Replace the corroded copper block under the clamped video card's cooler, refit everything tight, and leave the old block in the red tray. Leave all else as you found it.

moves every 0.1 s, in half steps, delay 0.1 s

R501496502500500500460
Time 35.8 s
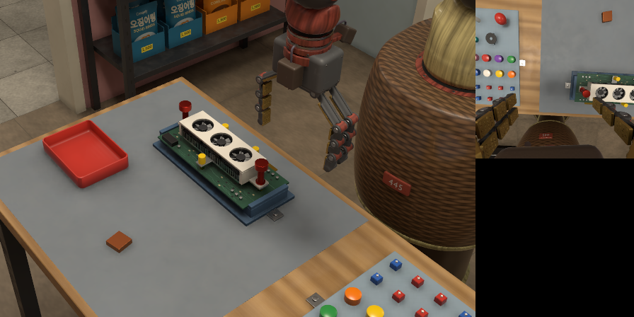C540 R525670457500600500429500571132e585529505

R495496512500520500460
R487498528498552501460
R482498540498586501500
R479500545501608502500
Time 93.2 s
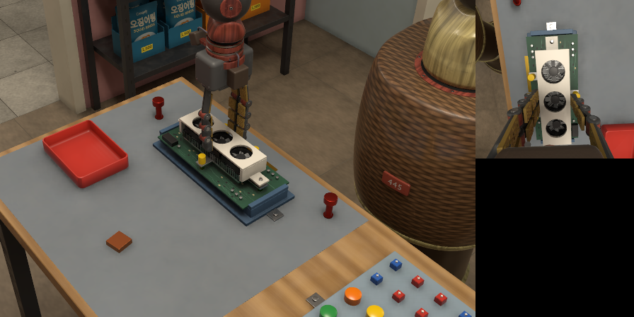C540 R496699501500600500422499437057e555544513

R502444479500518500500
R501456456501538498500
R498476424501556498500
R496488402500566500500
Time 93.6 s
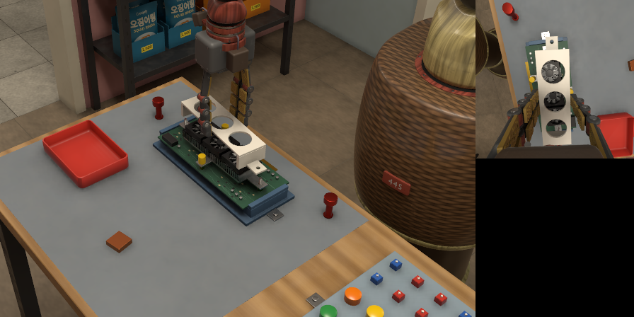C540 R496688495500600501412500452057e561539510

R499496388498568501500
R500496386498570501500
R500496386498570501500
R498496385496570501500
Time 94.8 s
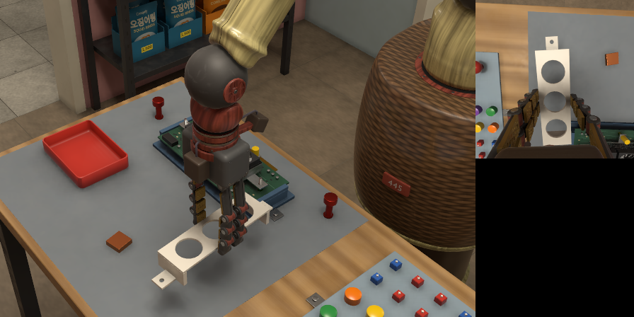C540 R493697436500600501433500574057e552553480

R501566504
R501550504
R501530502
R501516502
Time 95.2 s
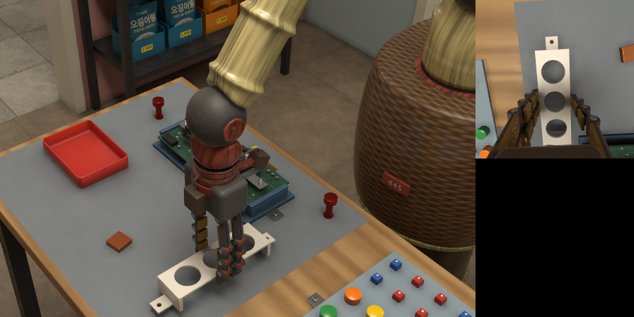C540 R493712435500600500437500578057e547562476

hold
hold
R501500502500500500516
hold
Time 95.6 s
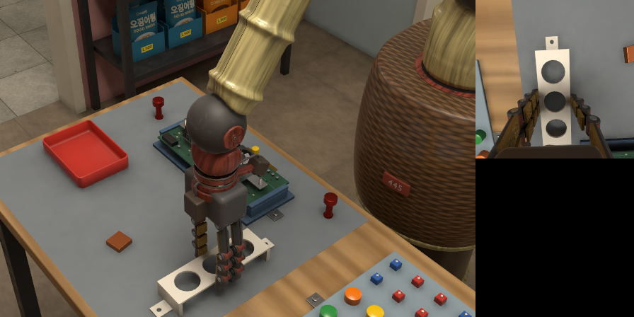C540 R493713435500600500437500578057e547563476

hold
hold
hold
hold
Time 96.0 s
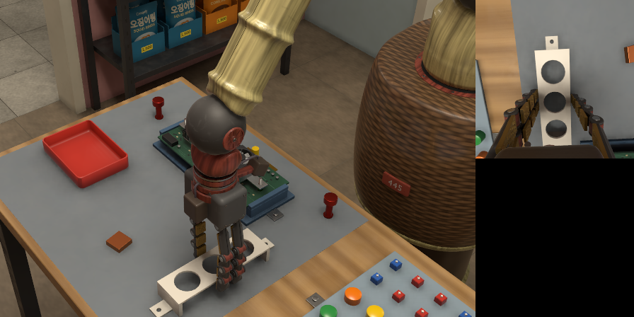C540 R493714435500600500437500578071e546563475

hold
hold
R501494502
R501474502
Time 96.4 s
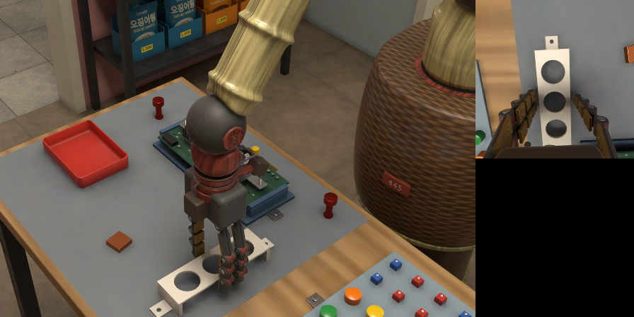C540 R493714435500600500437500578073e546563475

R501448504500500500460
R499422519500506500460
R498414538500510500460
R492424571500514500500
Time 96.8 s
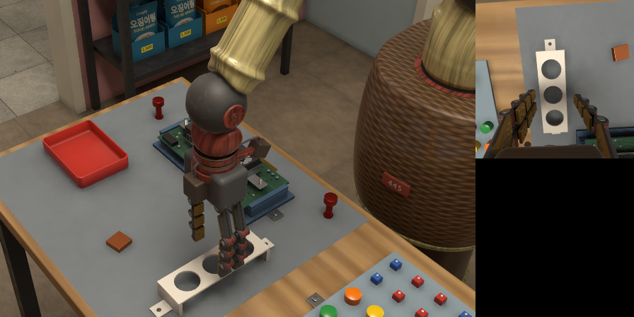C540 R493703437500600500439500579073e550557478

R487444599502516499500
R484470616501518498500
R484484623502518499460
R484496625502518499500
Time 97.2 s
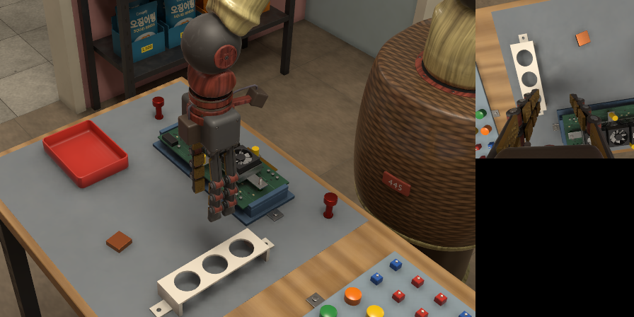C540 R490693459500600499450501586050e553547494

R484496625502518499500
R486498624502518499500
R487502620502518499500
R489514598502516501500
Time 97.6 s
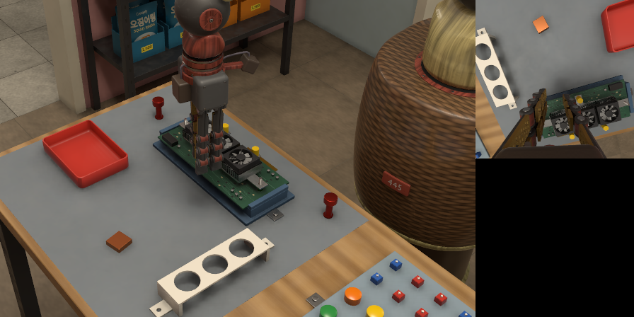C540 R487693484501600499461501592026e553545505

R493526572502512501500
R496544538502508501500
R500552515
R502546501
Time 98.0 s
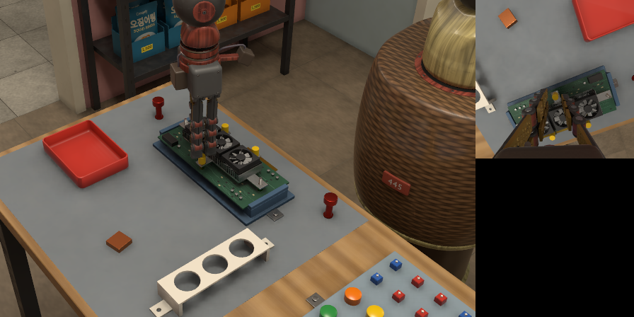C540 R486700494500600499467501594027e549547509

R502528499
R504510499
hold
hold
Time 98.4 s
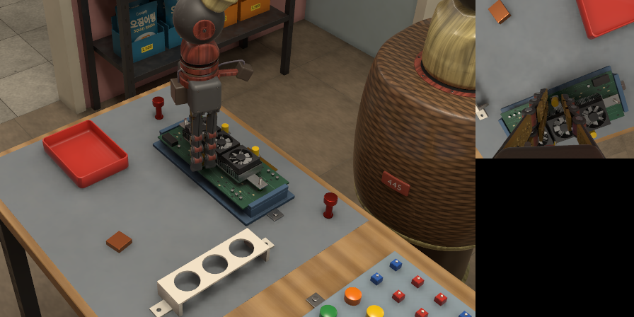C540 R486706493500600500467500594027e545551508

hold
hold
R500498500
R499498498500498500473
hold
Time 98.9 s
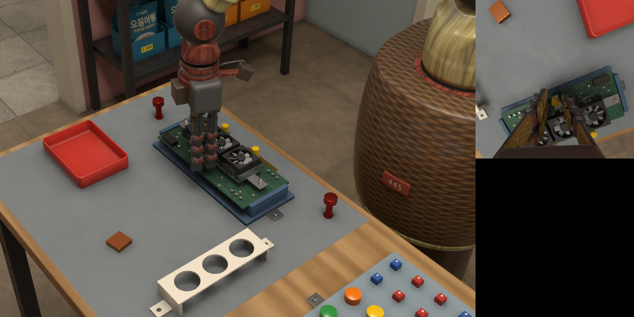C540 R485706493500600500467500594027e545551508

R502496499500500500500
hold
hold
hold
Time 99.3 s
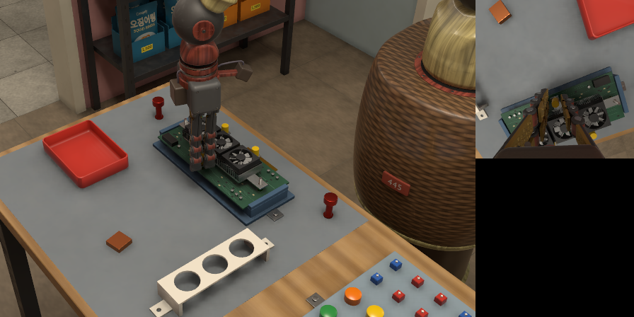C540 R485706493500600500466500594021e545551508

hold
hold
hold
hold
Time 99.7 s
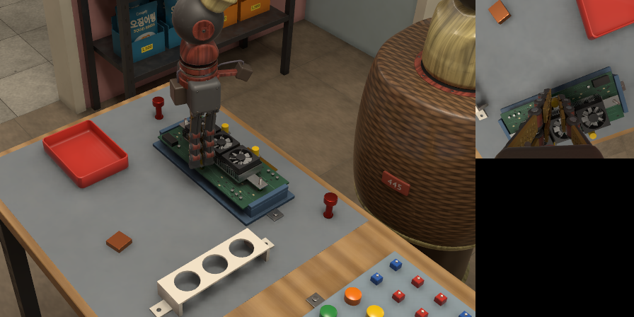C540 R485706493500600500467500594012e545551508

R502494499
R502486499
R502472499
R504452499
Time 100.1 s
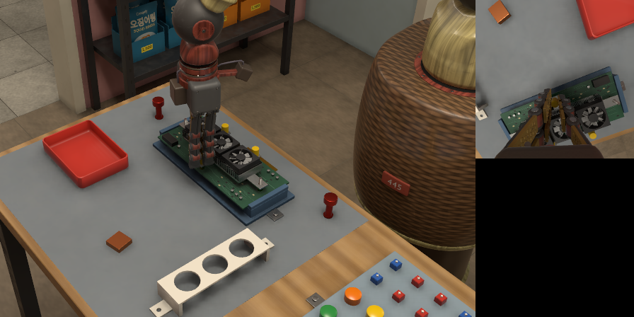C540 R485706493500600500467500594012e546550508

R501440498
R486448487
R462460475
R436480455
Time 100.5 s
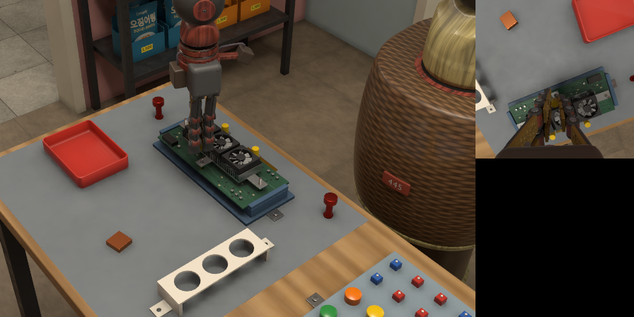C540 R483695492500600500467500594012e549546508

R416494442
R407510434
R410522435
R420544443
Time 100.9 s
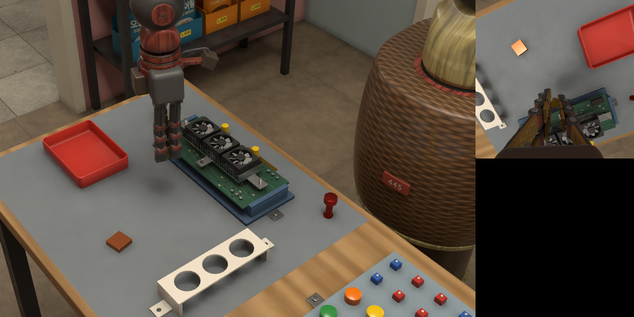C540 R468695482501600501466500594012e541553503

R433566452
R458582466
R476584482
R494562493
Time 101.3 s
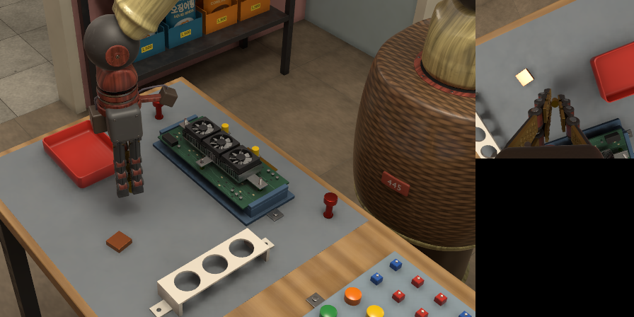C540 R454710471501600501466500594012e526571495

R502538499
R504516501
R505510503
R502504501
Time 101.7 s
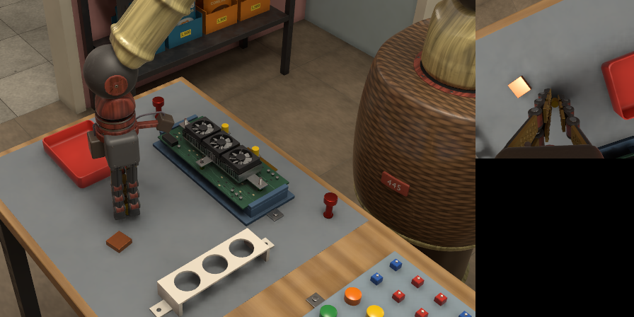C540 R453717471500600500466500594012e525574495

hold
hold
R502500501500500500514
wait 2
R502500501
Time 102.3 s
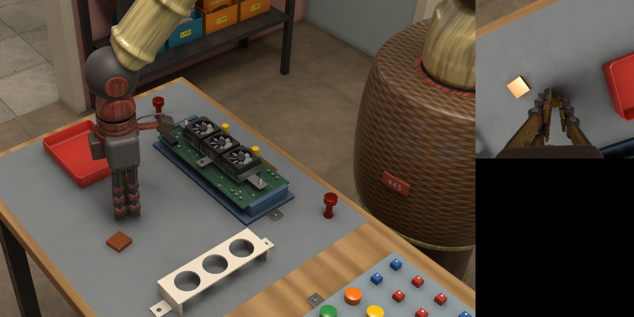C540 R453718471500600500466500594012e524574495

hold
hold
hold
hold
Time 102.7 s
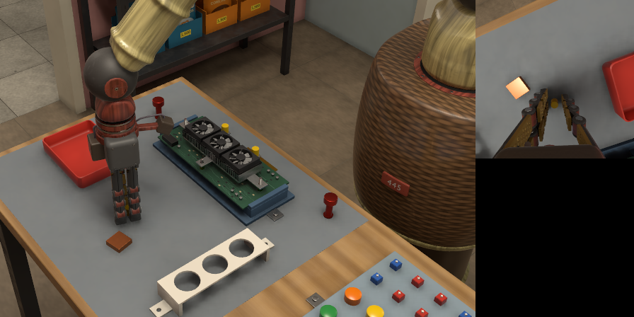C540 R453718471500600500466500594026e524575495

R504482499
R502458499
R505428505500496500500
R517408516500488500500
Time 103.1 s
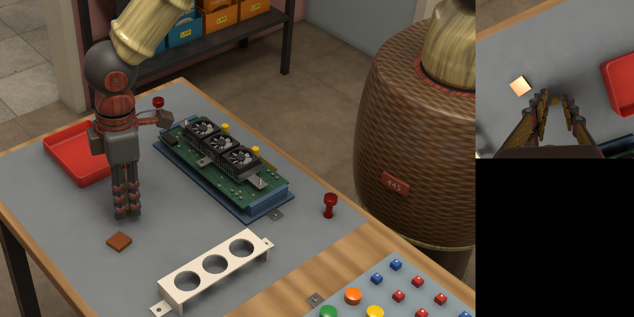C540 R453711471500600500466500594026e527570496

R534406532500478500500
R552420552500472500500
R568444568500470500500
R575464579502468499500
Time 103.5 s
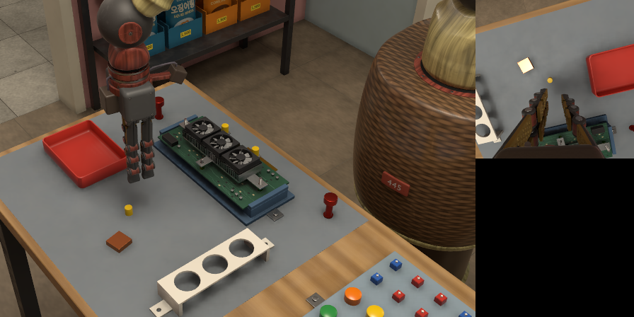C540 R460697479500600500452500588026e535559500

R581478584501468498500
R581490586501468498500
R583496585501470498500
R583498585502470499500
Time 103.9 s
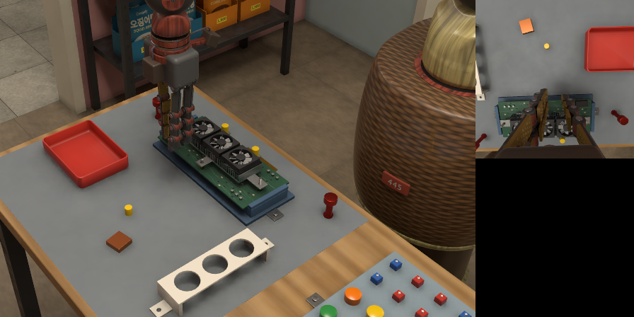C540 R478693497500600499432500574026e548547512

R581498584502468499500
R581498584502468499500
R572506574502470499500
R557518557502474499500
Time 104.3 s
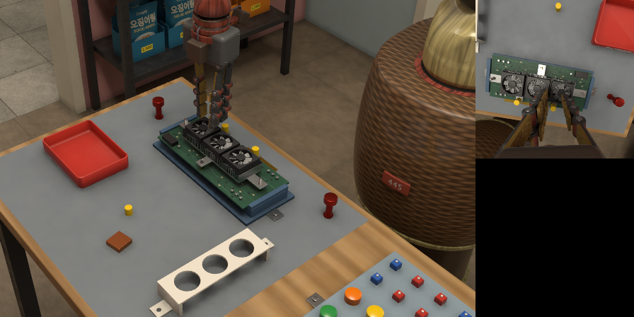C540 R493694514499600499418500557026e557541519

R537534536501482498500
R517550516
R505550505502498499500
R502536499
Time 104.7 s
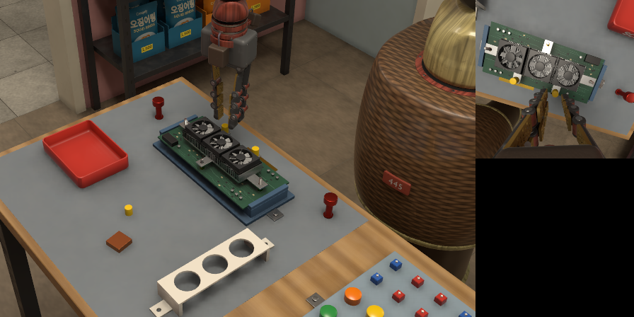C540 R498702518500600500414501551026e555543521

R504518499
hold
hold
hold
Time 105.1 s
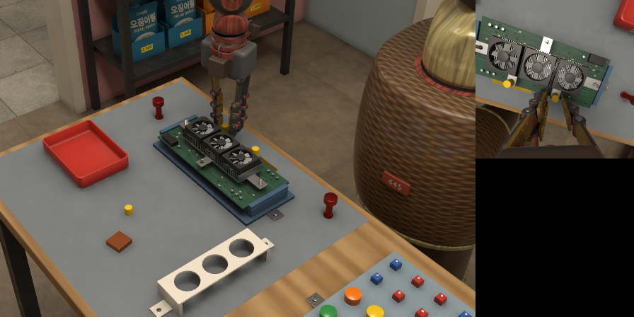C540 R498706518500600500414500550026e552546521

hold
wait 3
R501496498500500500474
hold
hold
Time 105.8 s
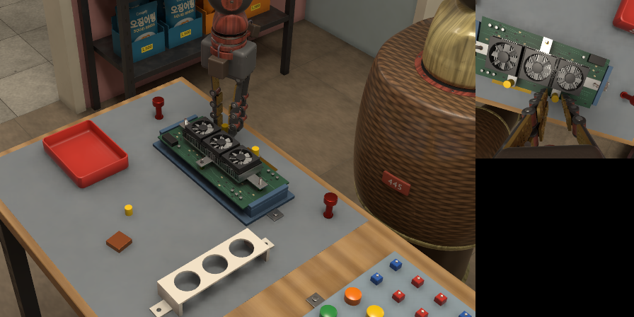C540 R498706518500600500414500550026e552546521

hold
hold
hold
hold
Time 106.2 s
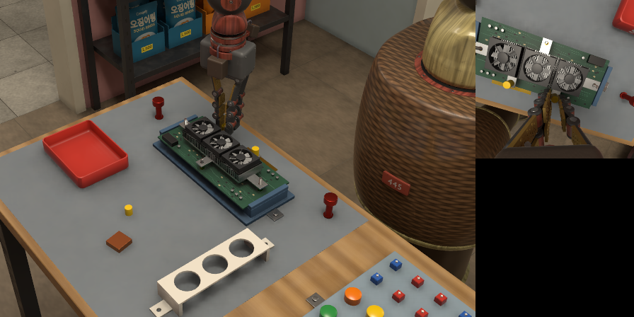C540 R498706518500600500414500550013e552546521

hold
hold
R504484501
R504470501
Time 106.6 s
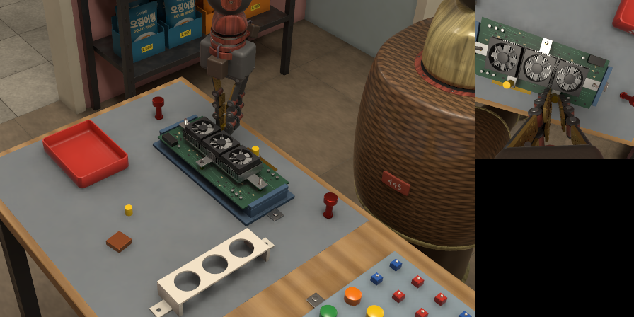C540 R498706518500600500414500550012e552546521

R504446501
R501438504
R489444520
R473458538
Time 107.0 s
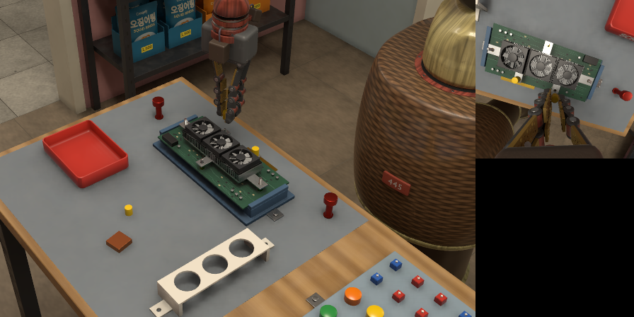C540 R498696518500600500414500550012e557542521

R456478568
R445492587
R438506600
R440520599
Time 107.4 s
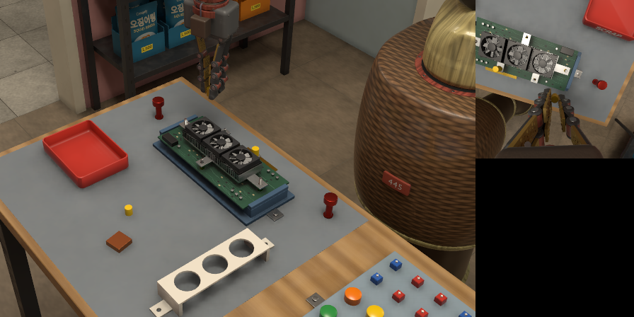C540 R488692532501600499414501550012e556542527

R444540592
R451560580
R466580557
R480590534
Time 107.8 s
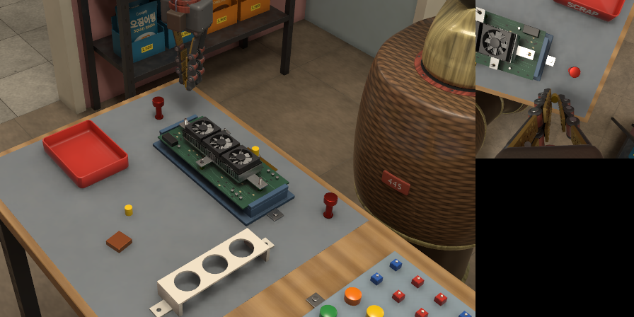C540 R477702550501600499414501551012e544550536

R493576514
R499552504
R504528499
R503516497
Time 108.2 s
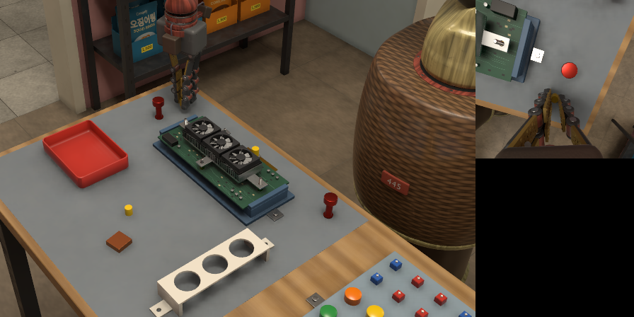C540 R475717553500600500414500550012e534562540

hold
R502500499
hold
hold
R502500499500500500514
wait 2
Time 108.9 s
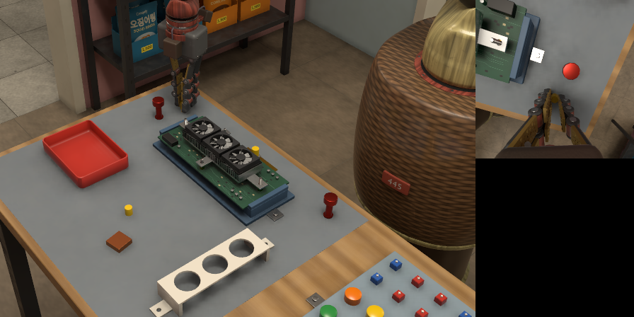C540 R475718553500600500414500550012e534562540

hold
hold
hold
R504486501
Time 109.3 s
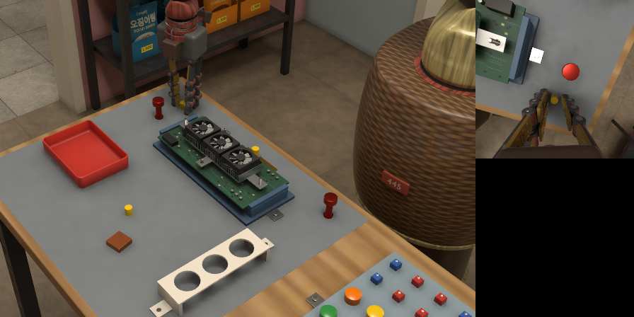C540 R475718553500600500414500550026e534562540

R504470501
R502448499
R502428499
R507418494
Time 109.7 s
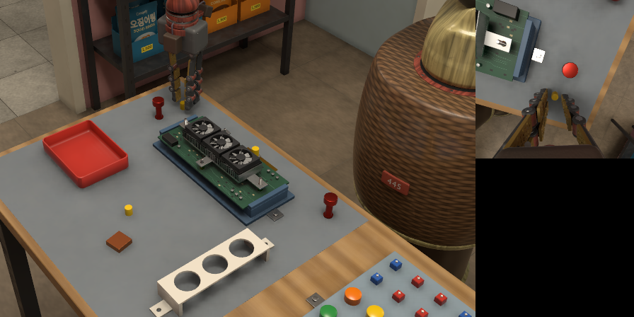C540 R475712553500600500414500550026e538557539

R514418484
R531430462
R545444438
R559464420
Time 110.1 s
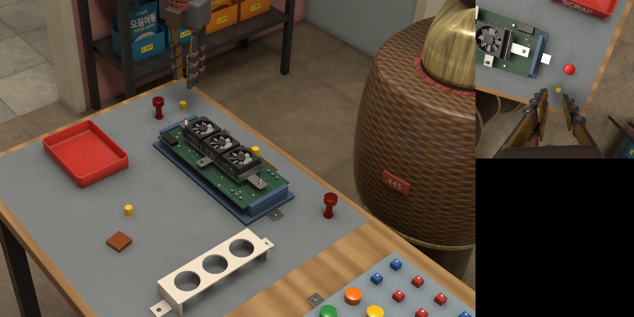C540 R478698550500600500414499550026e545549536

R565480412
R569492411
R569496411
R568498409
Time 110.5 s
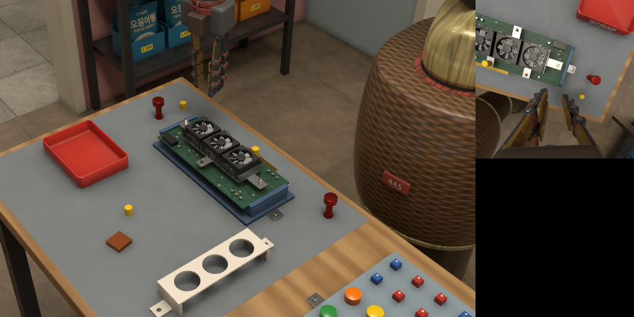C540 R490693533500600501414499550026e555542527

R568498409
R568500409
R567500411
R559506420
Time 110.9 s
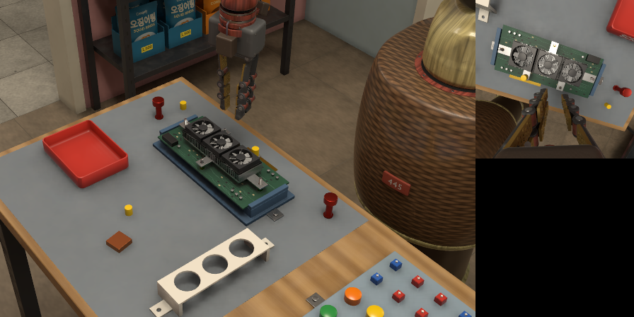C540 R504693512500600501414499550026e565538518

R545518438
R529534461
R514550484
R503552497
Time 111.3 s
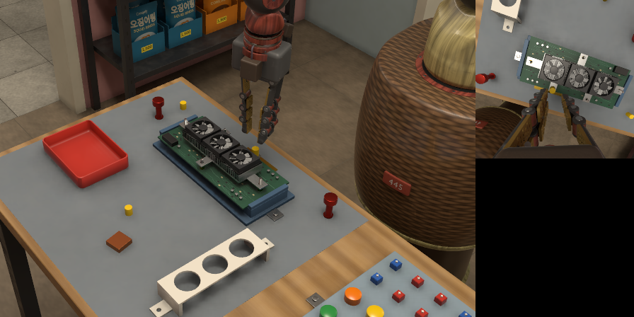C540 R512698501500600501414499550026e564540513

R501538502
R501520502498500501500
R502504501
hold
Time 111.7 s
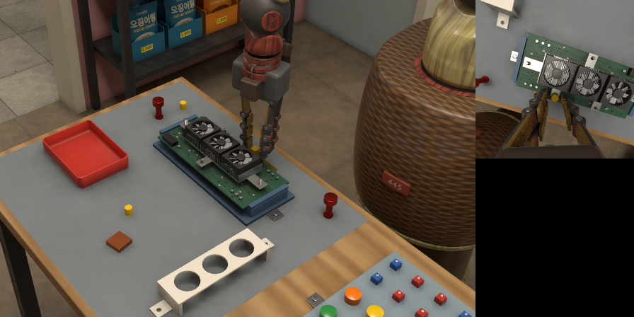C540 R512706501500600500414500550026e560543512

hold
hold
R501498498
R501498498500500500474
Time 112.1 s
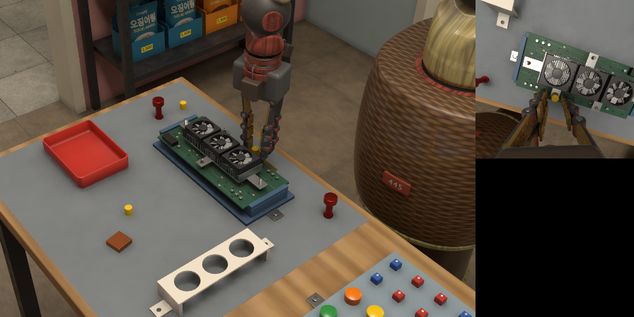C540 R512706501500600500414500550026e559544512

hold
hold
hold
hold
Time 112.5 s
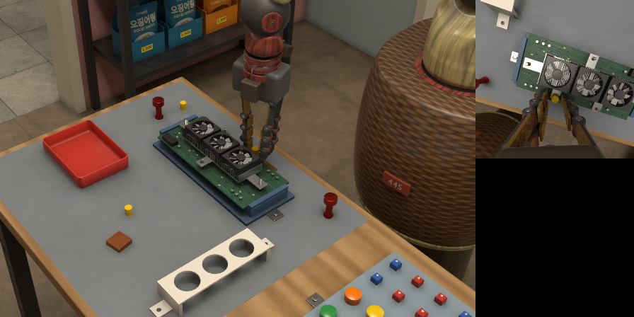C540 R512706501500600500414500550024e559544512

hold
hold
hold
R504494499
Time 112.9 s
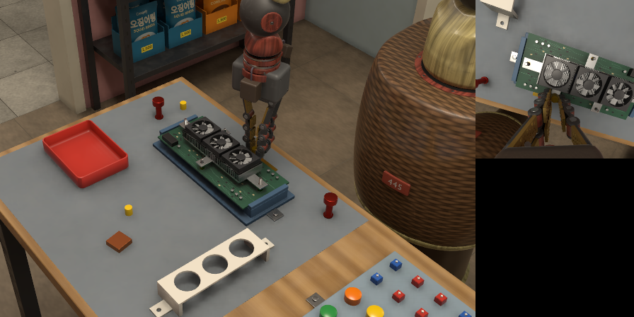C540 R512706501500600500414500551013e559544512

R504484499
R504470499
R504448499
R503438497
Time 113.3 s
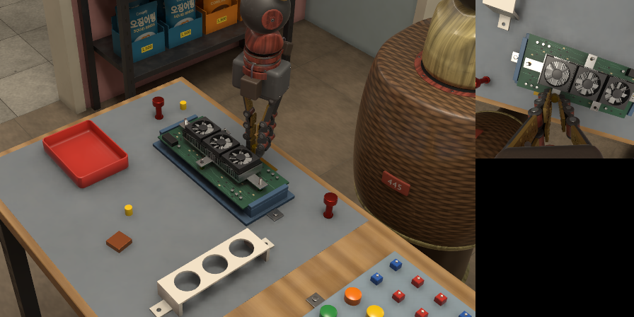C540 R512702501500600500414500550012e563541513

R512444482
R524460460
R541478431
R552490409
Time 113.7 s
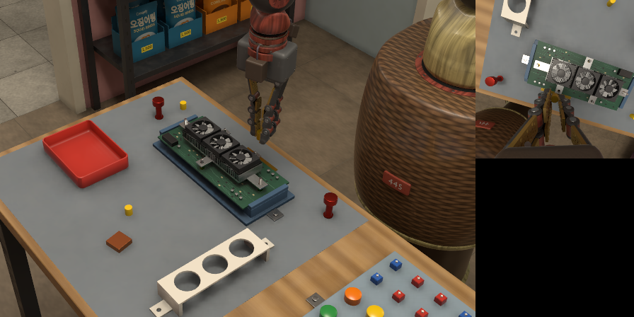C540 R515693495500600500414500551012e571536511

R560506399
R560518399
R555538406
R548558417
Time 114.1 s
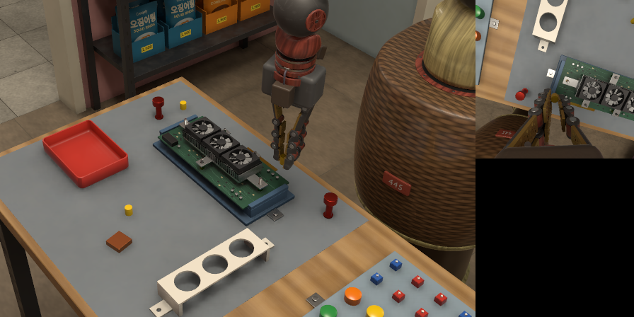C540 R526695475500600502414499550012e574537501

R536582441
R521592463
R511580487
R503556497
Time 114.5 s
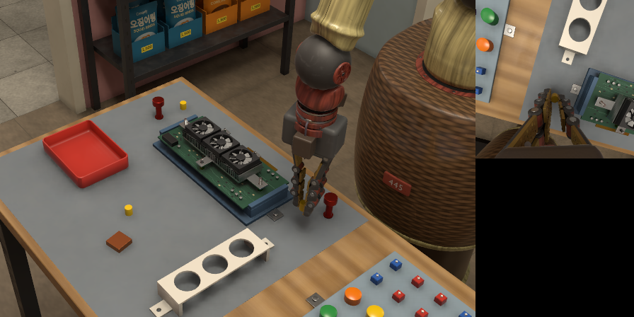C540 R532709465500600502414500550012e568545491

R501532504
R501518504
R501506502
hold
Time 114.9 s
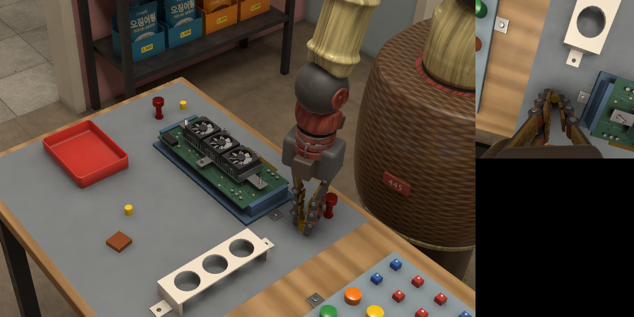C540 R532718464500600500414500550012e563551487

hold
R501500502500500500514
hold
hold
hold
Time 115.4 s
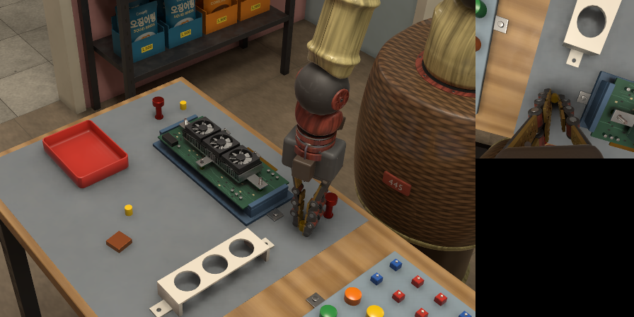C540 R532718464500600500414500551013e563551487

hold
hold
hold
hold
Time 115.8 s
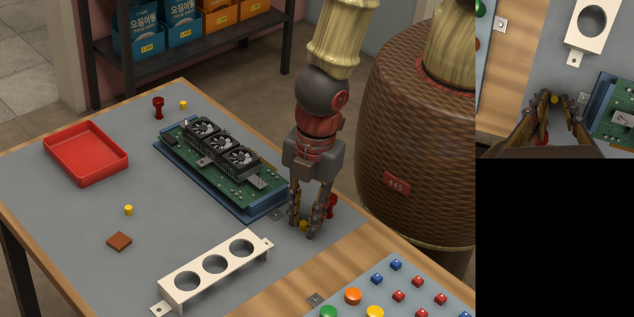C540 R532718464500600500414500551026e563551487

R501486502
R501468502
R500442500
R501422502
